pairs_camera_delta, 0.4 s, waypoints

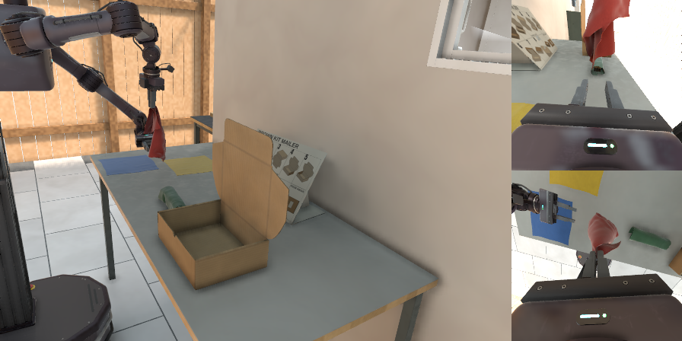R -435 -276 1520, -13 88 46, 75 39 -54, 3. L -494 -105 1733, 46 46 -76, -88 12 -46, 32. Base. Camera 1461, 6 -94 -34

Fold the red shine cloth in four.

R: position x=+0 y=-4 z=-2 rotation rx=-0.9 ry=+5.9 rz=+3.1 grip=+3 | L: position x=+2 y=-4 z=+0 rotation rx=-0.6 ry=+0.1 rz=-0.2 | base forward=+0 left=+0 turn_left=+0.0
